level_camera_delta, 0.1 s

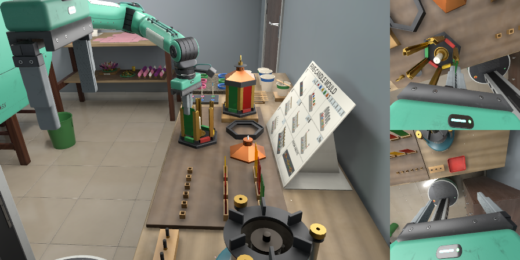R -164 141 376, 0 100 0, -7 0 -100, 110. L -39 428 990, 1 100 0, -57 0 -82, 2. Base. Camera 575, -2 45 89, 100 3 0

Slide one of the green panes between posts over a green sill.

R500500500 L500511500500500500498 B500500500
